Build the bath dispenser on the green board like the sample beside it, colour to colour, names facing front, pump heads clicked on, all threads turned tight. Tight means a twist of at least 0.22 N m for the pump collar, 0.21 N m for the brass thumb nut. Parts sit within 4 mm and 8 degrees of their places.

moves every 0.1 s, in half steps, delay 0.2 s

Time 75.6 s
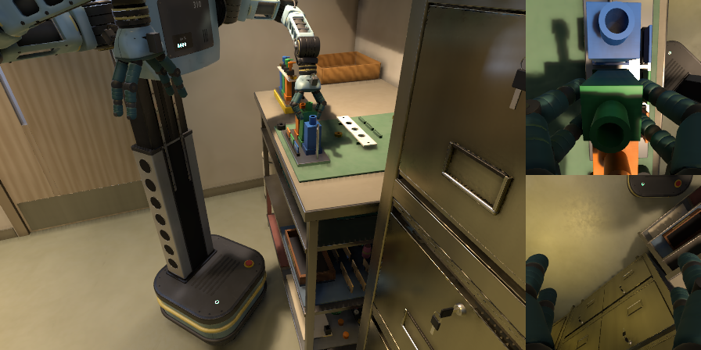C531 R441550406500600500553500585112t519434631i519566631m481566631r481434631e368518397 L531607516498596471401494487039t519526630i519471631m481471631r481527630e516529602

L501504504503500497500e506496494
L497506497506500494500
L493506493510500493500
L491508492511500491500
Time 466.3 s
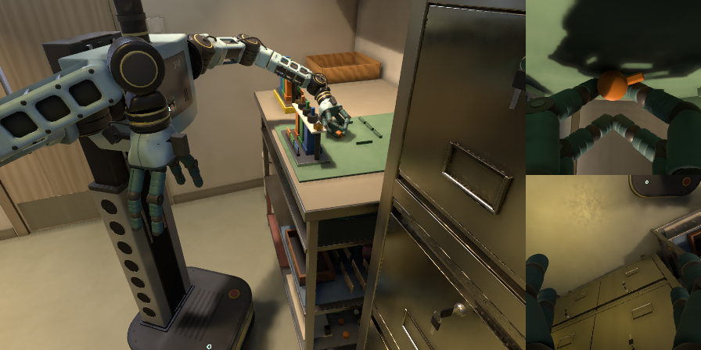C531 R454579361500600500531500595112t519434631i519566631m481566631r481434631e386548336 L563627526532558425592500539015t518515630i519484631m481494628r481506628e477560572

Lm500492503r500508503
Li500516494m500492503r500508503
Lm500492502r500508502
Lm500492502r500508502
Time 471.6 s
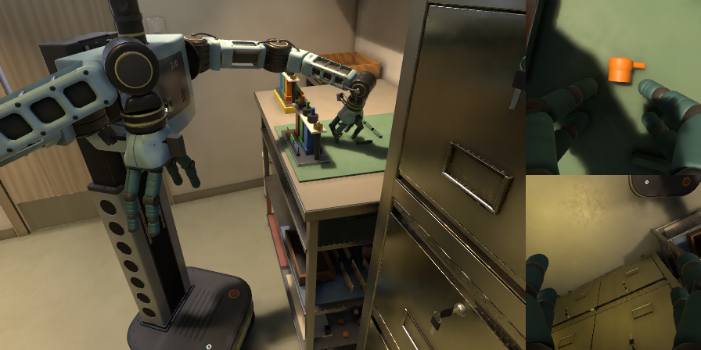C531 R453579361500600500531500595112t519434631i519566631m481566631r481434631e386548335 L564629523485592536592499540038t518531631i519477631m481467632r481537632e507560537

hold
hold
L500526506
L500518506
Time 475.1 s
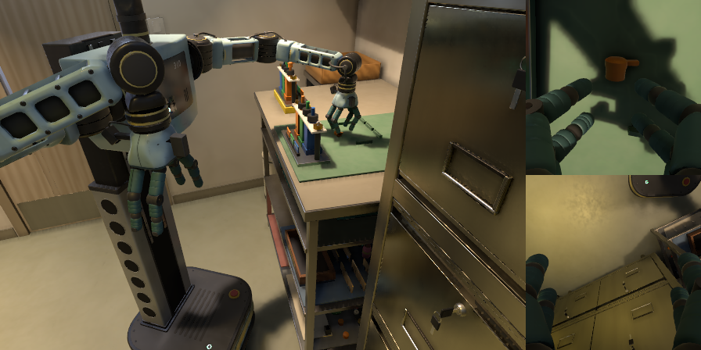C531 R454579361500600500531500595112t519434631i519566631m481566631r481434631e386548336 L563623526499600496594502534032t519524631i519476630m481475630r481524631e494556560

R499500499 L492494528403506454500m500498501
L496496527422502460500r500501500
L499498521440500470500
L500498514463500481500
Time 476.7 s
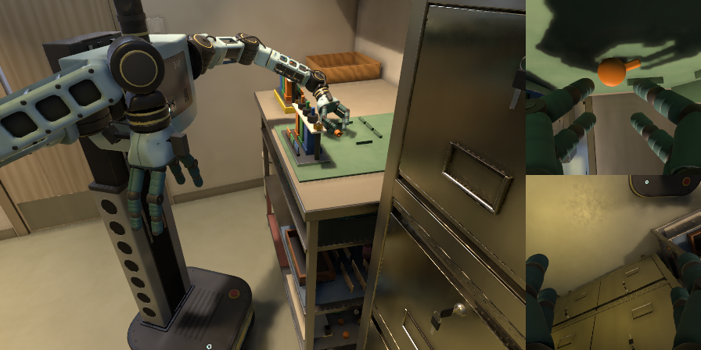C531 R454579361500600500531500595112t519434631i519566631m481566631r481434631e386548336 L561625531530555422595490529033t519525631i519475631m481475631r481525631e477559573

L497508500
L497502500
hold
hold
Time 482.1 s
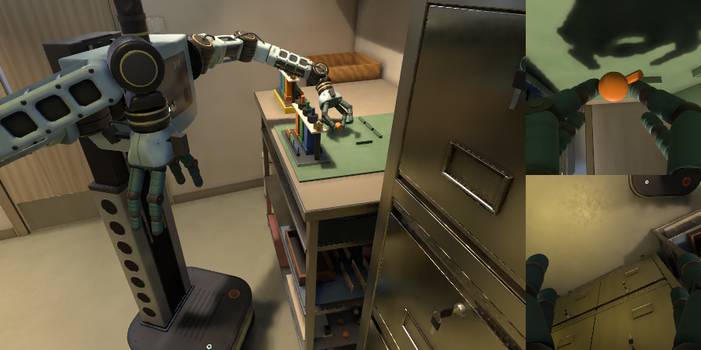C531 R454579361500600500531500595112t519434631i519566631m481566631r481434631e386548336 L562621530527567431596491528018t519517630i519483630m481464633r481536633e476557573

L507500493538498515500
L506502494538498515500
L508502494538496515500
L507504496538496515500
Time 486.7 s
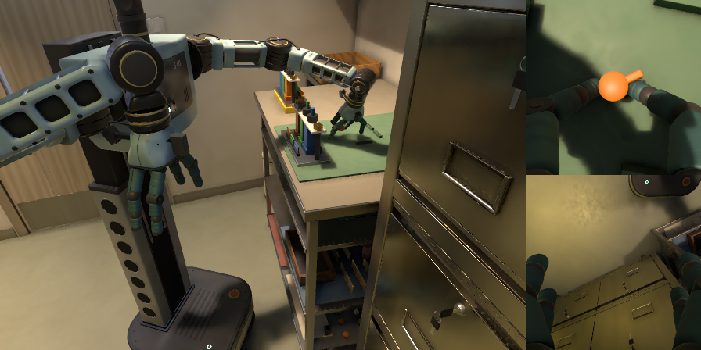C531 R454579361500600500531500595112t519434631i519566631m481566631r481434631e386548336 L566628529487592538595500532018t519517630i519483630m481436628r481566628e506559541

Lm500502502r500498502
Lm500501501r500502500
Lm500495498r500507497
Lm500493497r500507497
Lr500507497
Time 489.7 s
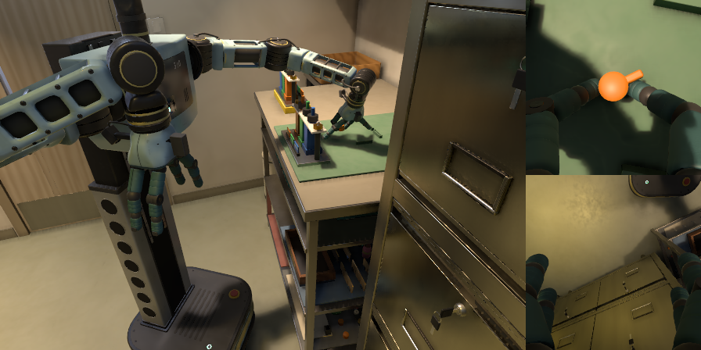C531 R454579361500600500531500595112t519434631i519566631m481566631r481434631e386548336 L566628529487592538595500532018t519517630i519483630m481411617r481594613e506559541

L497510500
L497520500
L499524501
L499522501
L499518501
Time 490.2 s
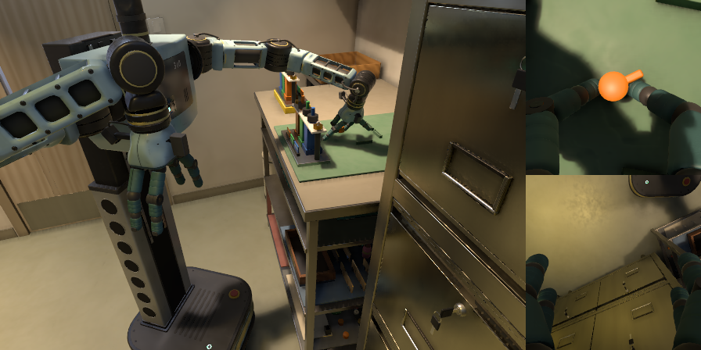C531 R454579361500600500531500595112t519434631i519566631m481566631r481434631e386548336 L566630529487592538595500532018t519517630i519483630m481411617r481594613e506560540

hold
L497506500
hold
hold
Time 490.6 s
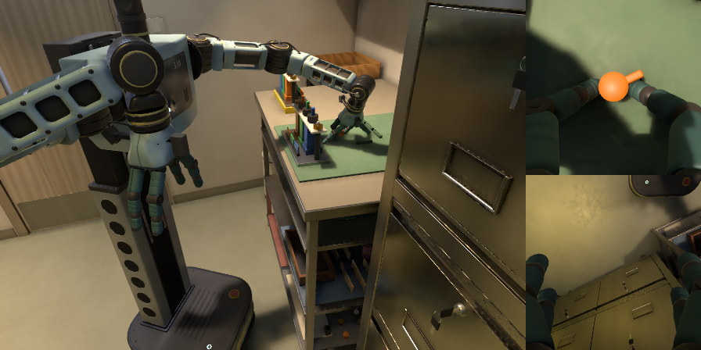C531 R454579361500600500531500595112t519434631i519566631m481566631r481434631e386548336 L566633529487592538595500532018t519517630i519483630m481411617r481594613e506561539

Lt500507500i500497500m500501501r500501499
Lt500508501i500495501
Lt500509502
Lt500511502i500494501m500502502
Lt500512502i500494501
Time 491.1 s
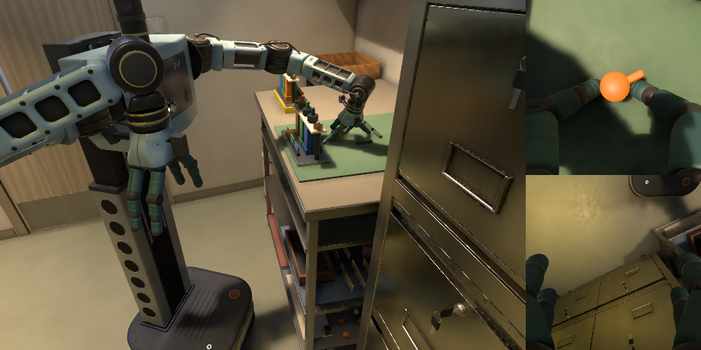C531 R454579361500600500531500595112t519434631i519566631m481566631r481434631e386548336 L566633529487592538595500532021t519521630i519483630m481411617r481595613e506561539

Lm500502502
Lt499510500i500495500
Lt499509500i500496500m500501501
Li500496500m500499500
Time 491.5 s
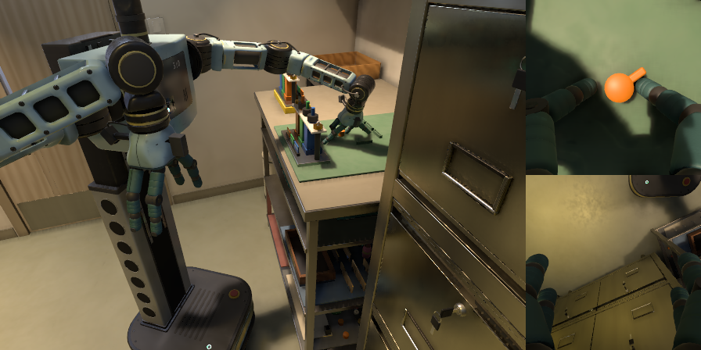C531 R454579361500600500531500595112t519434631i519566631m481566631r481434631e386548336 L565633529487592538595500532035t519528632i519477631m481412618r481595613e506561539

Lt500507499i500496500m500498499
Li500496500m500496497
hold
Lt500497500i500495500m500498498
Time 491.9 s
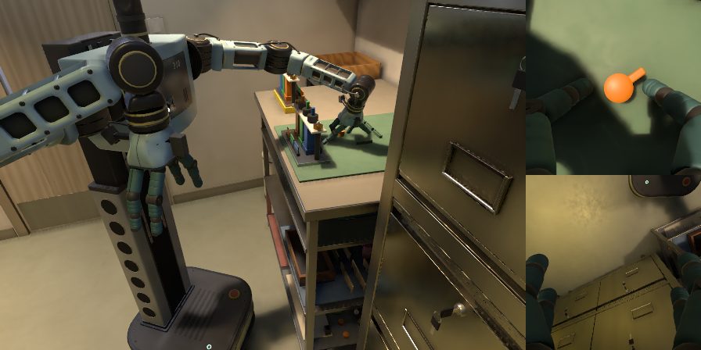C531 R454579361500600500531500595112t519434631i519566631m481566631r481434631e386548336 L566633529487592538595500532044t518534631i519474631m481411618r481595613e506561539

Lt500495500i500494500m500498498
L499500501t501492500i500493501m500498498
L497496500t501491500i500493501
L496484501t501492500i500493501
L496470501t500499500i500493500
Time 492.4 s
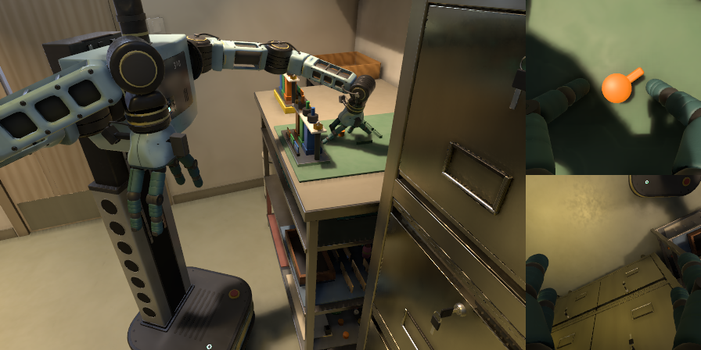C531 R454579361500600500531500595112t519434631i519566631m481566631r481434631e386548336 L566633529487592538595500532049t519535631i519470630m481408615r481595613e506561539

L497460503t499505500i500495499
L499466501t499507500i500497499
Lt499506500i500499500
hold
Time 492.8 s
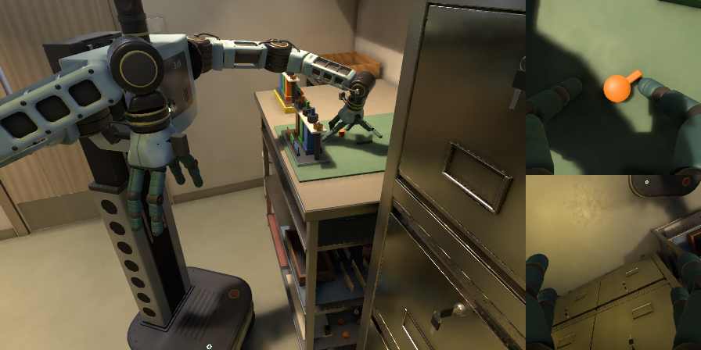C531 R454579361500600500531500595112t519434631i519566631m481566631r481434631e386548336 L566630529487592538595500532051t519530631i519464631m481407614r481595613e506560541

Lt500502500
Lt500498500i500503500m500511508r500492507
L497494500t500495500i500505500m500539517r500459518
L497486500r500460518
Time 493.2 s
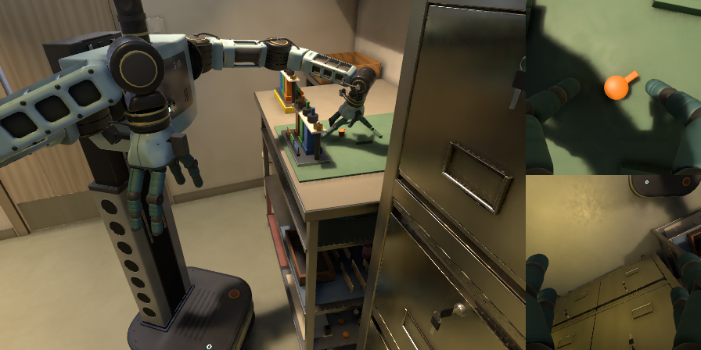C531 R454579361500600500531500595112t519434631i519566631m481566631r481434631e386548336 L566627529487592538595500532057t518536631i519462631m481407614r481595613e506559541

L499474501t500495500i500505500
L499462501t500496501i500505501m500518503r500481503
L499460501m500514501r500486501
L497466500t500498500i500504500m500513500r500488500
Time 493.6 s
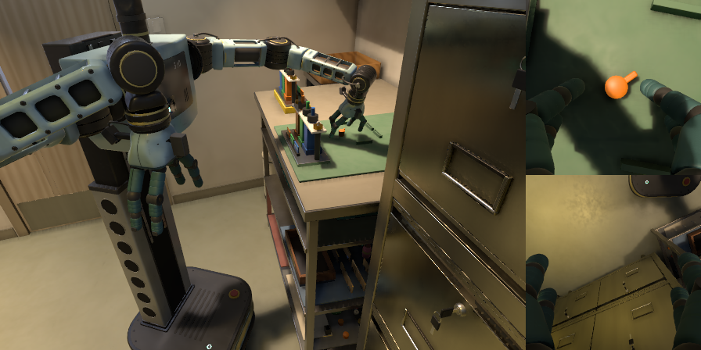C531 R454579361500600500531500595112t519434631i519566631m481566631r481434631e386548336 L566625529487592538595500532047t518531631i519467631m481443631r481557631e505558541

L496478501m500511500r500488500
Lm500511500r500489500
Lm500512500r500488500
Lm500512500r500488500
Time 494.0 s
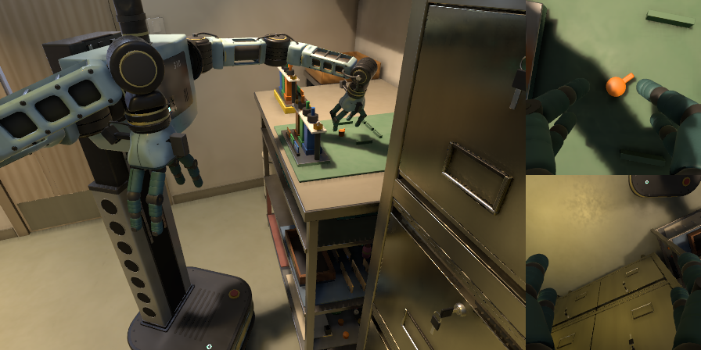C531 R454579361500600500531500595112t519434631i519566631m481566631r481434631e386548336 L566620529487592538595500532040t518528631i519471631m481457631r481544631e505556542

Lm500508500r500492500
Lt500492498i500513497m500511498r500489498
L499500501499502501500t500497500i500503500m500505500r500495500
L499500501493510504500m500505500r500495500
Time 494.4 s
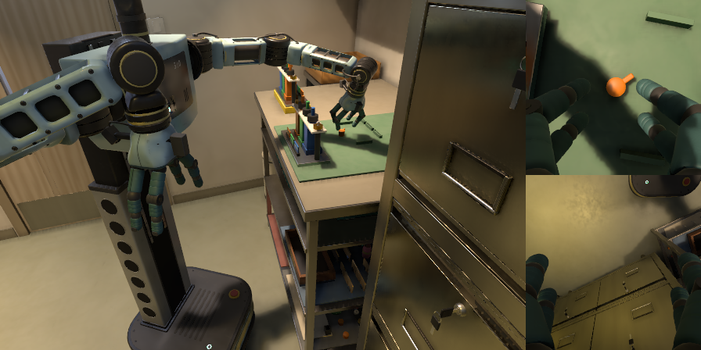C531 R454579361500600500531500595112t519434631i519566631m481566631r481434631e386548336 L566620529487592538595500532040t518528631i519472631m481468631r481532631e505556543

L496498501486524509500t500500501i500501501m500503500r500497500
L492498506473546516500t500501501i500498501m500501500r500499500
L489498509461566520500m500501500r500498500
L487500510449582523500t500501500r500499500
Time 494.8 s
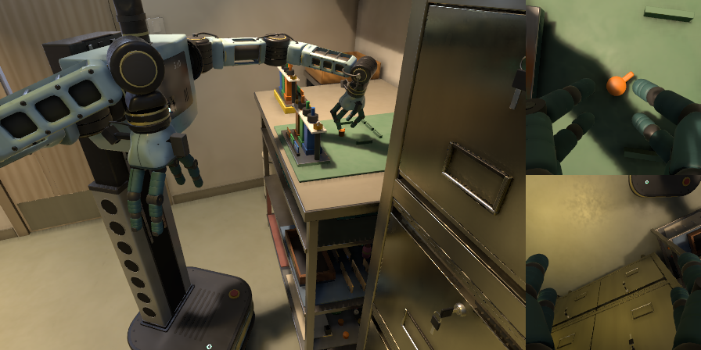C531 R454579361500600500531500595112t519434631i519566631m481566631r481434631e386548336 L566620529487593535597504525031t518524631i519477631m481474631r481526631e505556543

L487500510444592521500
L487500510442598517500
L489502512442598511500
L487504510446590504500
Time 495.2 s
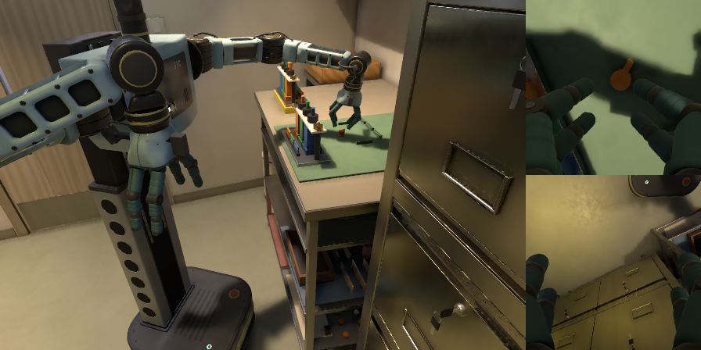C531 R454579361500600500531500595112t519434631i519566631m481566631r481434631e386548336 L564620530486598514596517476033t518525631i519475631m481474631r481525631e501556550

L492508509453576499500
L492510506466554498500
L494510503480534498500
L496506501490516499500
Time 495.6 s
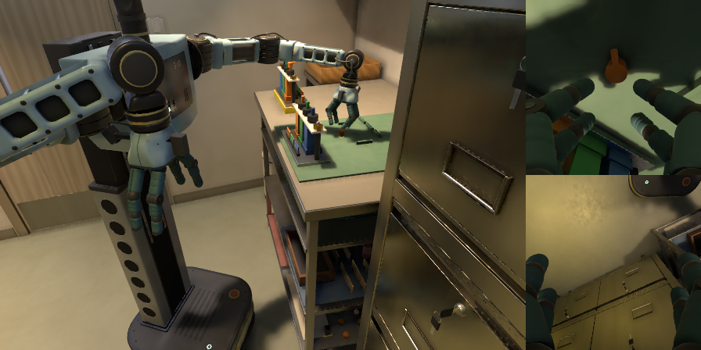C531 R454579361500600500531500595112t519434631i519566631m481566631r481434631e386548336 L562621531485598492571505430034t518525631i519475631m481474631r481525631e497557555

hold
hold
hold
L497514500
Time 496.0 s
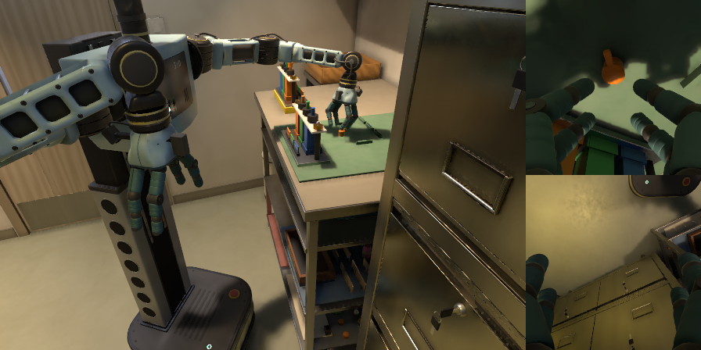C531 R454579361500600500531500595112t519434631i519566631m481566631r481434631e386548336 L562622531484598487563500423034t518525631i519475631m481474631r481525631e497558556

L497530500
L497542500
L497542500
L497530500
hold
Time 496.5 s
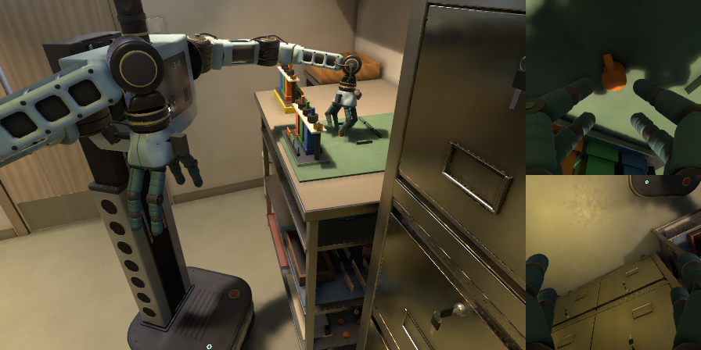C531 R454579361500600500531500595112t519434631i519566631m481566631r481434631e386548336 L562626531484598487564500423034t518525631i519475631m481474631r481525631e497559555

hold
hold
hold
Lt500489500i500511500m500511500r500489500
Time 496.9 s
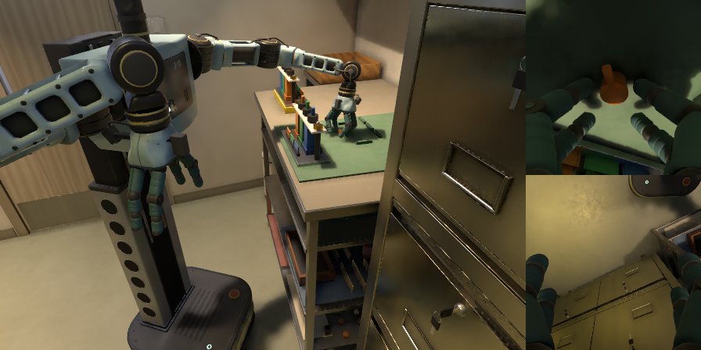C531 R454579361500600500531500595112t519434631i519566631m481566631r481434631e386548336 L562630531484598487564500423034t518525631i519475631m481474631r481525631e497561555

Lt500496499i500506499m500505499r500495499
Lt500496500i500504500m500503500r500497500
Lt500495500i500505500m500505500r500496500
Lt500496500m500504500
Lt500495500
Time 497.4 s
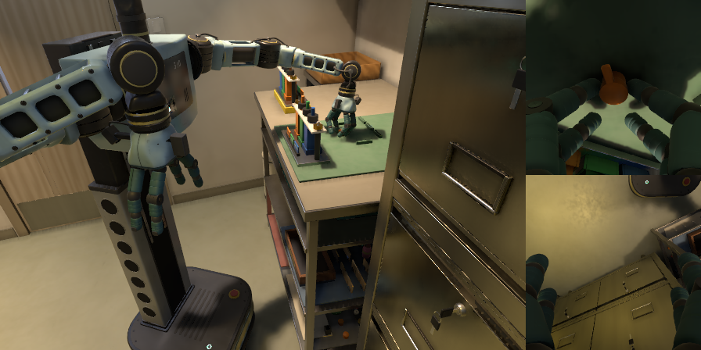C531 R454579361500600500531500595112t519434631i519566631m481566631r481434631e386548336 L562630531484598487564500423022t518520631i519481631m481480631r481520630e497561555

Lt500498499i500503499m500501500r500499500
Lt500493497i500512495m500509497r500492497
Lt500487495i500520491m500517493r500484493
Lt500484494i500524489m500520491r500480491
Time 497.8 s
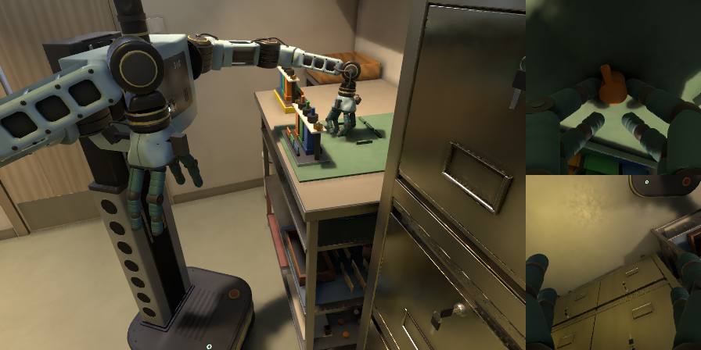C531 R454579361500600500531500595112t519434631i519566631m481566631r481434631e386548336 L562630531484598487564500423019t518517631i519482632m481484631r481516631e497560555

L497496500t500485494r500485493
L497490500t500485494i500524489
L496474499501490499500
L493456499504476499500
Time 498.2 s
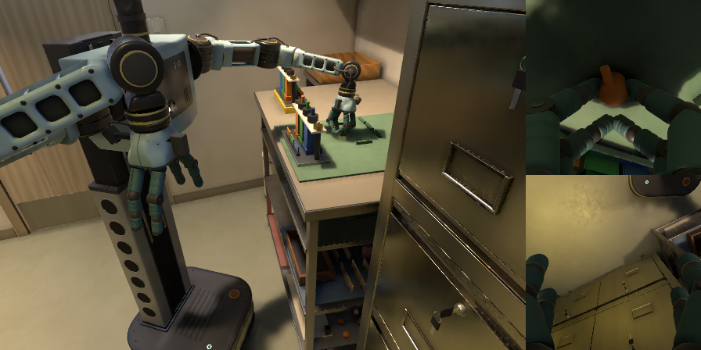C531 R454579361500600500531500595112t519434631i519566631m481566631r481434631e386548336 L562630531484598487564500423016t518516631i519484631m481494627r481506627e497560555

L487436499507452498500
L479420499510428498500
L473412499513406498500
L470408499513392498500
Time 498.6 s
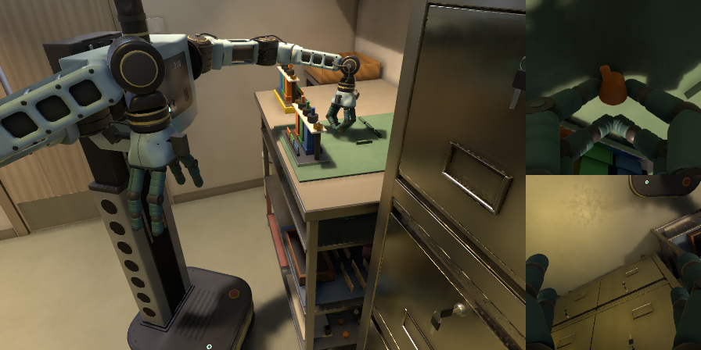C531 R454579361500600500531500595112t519434631i519566631m481566631r481434631e386548336 L561624531486598487572501431016t518516630i519484631m481494627r481506627e495558558

L467408499510386498500
L463412498506382497500
L456418499503382497500
L446424498500382497500
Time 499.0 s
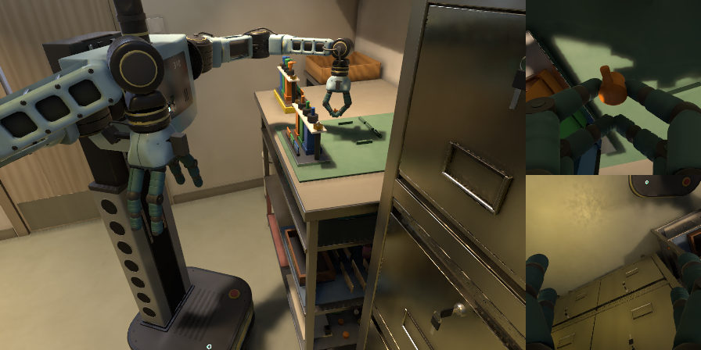C531 R454579361500600500531500595112t519434631i519566631m481566631r481434631e386548336 L556608531496599489599502488016t518516630i519484631m481494627r481506627e486553567

L436430497497382497500
L428436497493382496500
L424440496491384494500
L422444497489384495500
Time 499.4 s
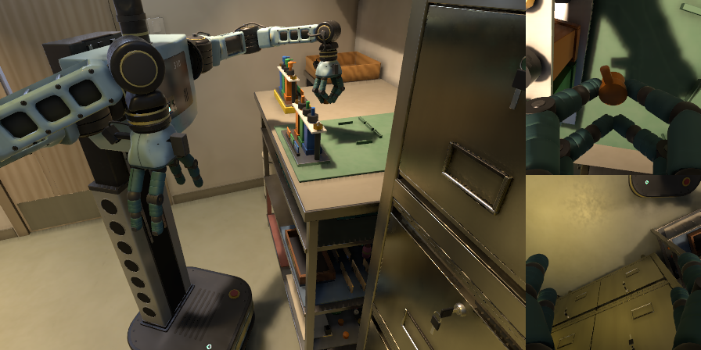C531 R454579361500600500531500595112t519434631i519566631m481566631r481434631e386548336 L549597530505599490589500546016t518516630i519484631m481494627r481506627e479551572

L429454496487394496500
L439470497487410496500
L455490498489434497500e461504515
L472504498492460500500
